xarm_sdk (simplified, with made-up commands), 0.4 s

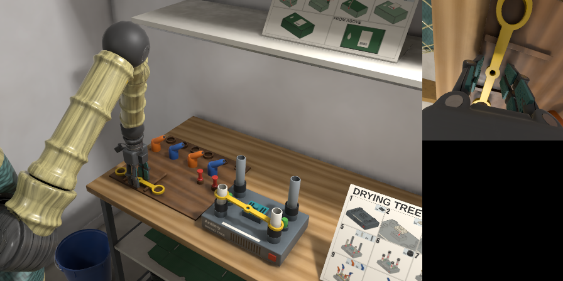R 646 -11 34, 1 0 -100, 100 -2 1, 46. Camera -209 -933 988, 70 47 -54, 56 -83 0
arm.set_servo_cartesian([645.7, -11.0, 33.7, 179.6, -0.1, 88.7])
arm.set_gripper_position(346)

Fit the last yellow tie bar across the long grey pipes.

arm.set_servo_cartesian([646.0, -11.1, 33.3, 179.6, -0.1, 88.7])
